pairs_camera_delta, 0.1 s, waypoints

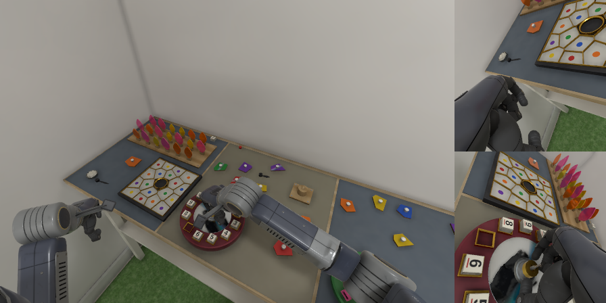R -46 198 678, 0 73 68, -61 -54 58, 18, tips 17 24 107, 17 70 108, 6 43 74, -10 41 66, -21 40 59. L -374 217 629, 2 75 66, 38 61 -70, 25, tips 16 -19 106, 16 -75 107, 6 -44 74, -10 -40 66, -21 -39 60. Base. Camera 1413, -2 -75 -66

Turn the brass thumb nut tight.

R: position x=-2 y=-1 z=+2 rotation rx=-0.4 ry=-17.7 rz=-15.0 grip=+1 thumb thumb_x=+0 thumb_y=+0 thumb_z=+0 index index_x=+1 index_y=-1 index_z=+0 middle middle_x=+0 middle_y=+0 middle_z=+0 little little_x=-1 little_y=+0 little_z=+0 | L: position x=+0 y=+0 z=+1 rotation rx=+0.2 ry=-0.1 rz=+0.1 grip=+1 thumb thumb_x=+0 thumb_y=+1 thumb_z=+0 index index_x=-1 index_y=+0 index_z=+0 middle middle_x=+0 middle_y=+0 middle_z=+1 ring ring_x=+0 ring_y=+0 ring_z=+1 little little_x=+0 little_y=+0 little_z=+0 | base forward=+0 left=+0 turn_left=+0.0
